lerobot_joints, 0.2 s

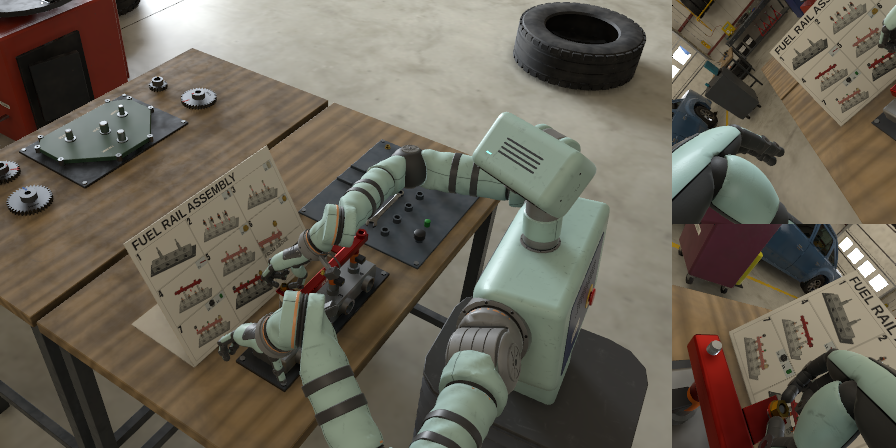R joints 93 14 -66 89 77 -99 96, 483 153 138, 6 0 -100, 90 43 5, 9, tips 14 24 90, 15 55 92, 5 37 60. L joints -19 89 60 122 125 -104 60, 359 425 273, 0 0 -100, -100 0 0, 81, tips 13 10 103, 18 -89 104, 3 -89 105. Torso joints 238. Base. Camera -67 970 1170, 35 -67 -66, -87 -49 3
{"right_j1.pos": 92.6, "right_j2.pos": 14.4, "right_j3.pos": -65.5, "right_j4.pos": 89.2, "right_j5.pos": 77.0, "right_j6.pos": -98.5, "right_j7.pos": 96.5, "right_grip.pos": 11, "right_thumb_x.pos": 14.3, "right_thumb_y.pos": 24.2, "right_thumb_z.pos": 90.2, "right_index_x.pos": 14.5, "right_index_y.pos": 54.6, "right_index_z.pos": 91.6, "right_middle_x.pos": 5.4, "right_middle_y.pos": 36.8, "right_middle_z.pos": 60.3, "left_j1.pos": -18.6, "left_j2.pos": 88.6, "left_j3.pos": 59.8, "left_j4.pos": 122.3, "left_j5.pos": 124.6, "left_j6.pos": -104.0, "left_j7.pos": 60.3, "left_grip.pos": 100, "left_thumb_x.pos": 12.7, "left_thumb_y.pos": 10.3, "left_thumb_z.pos": 103.3, "left_index_x.pos": 17.8, "left_index_y.pos": -89.0, "left_index_z.pos": 104.3, "left_middle_x.pos": 3.4, "left_middle_y.pos": -89.5, "left_middle_z.pos": 105.3, "t1.pos": 238.0, "forward.pos": 0.0, "left.pos": 0.0, "turn_left.pos": 0.0}

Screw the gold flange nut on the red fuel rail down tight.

{"right_j1.pos": 92.6, "right_j2.pos": 14.0, "right_j3.pos": -65.0, "right_j4.pos": 87.2, "right_j5.pos": 76.7, "right_j6.pos": -96.9, "right_j7.pos": 93.3, "right_grip.pos": 9, "right_thumb_x.pos": 14.3, "right_thumb_y.pos": 25.2, "right_thumb_z.pos": 90.2, "right_index_x.pos": 14.5, "right_index_y.pos": 53.5, "right_index_z.pos": 91.6, "right_middle_x.pos": 5.4, "right_middle_y.pos": 36.9, "right_middle_z.pos": 62.8, "left_j1.pos": -18.6, "left_j2.pos": 88.6, "left_j3.pos": 59.7, "left_j4.pos": 122.2, "left_j5.pos": 124.5, "left_j6.pos": -104.0, "left_j7.pos": 60.2, "left_grip.pos": 100, "left_thumb_x.pos": 12.7, "left_thumb_y.pos": 10.3, "left_thumb_z.pos": 103.3, "left_index_x.pos": 17.8, "left_index_y.pos": -89.0, "left_index_z.pos": 104.3, "left_middle_x.pos": 3.4, "left_middle_y.pos": -89.5, "left_middle_z.pos": 105.3, "t1.pos": 238.0, "forward.pos": 0.0, "left.pos": 0.0, "turn_left.pos": 0.0}
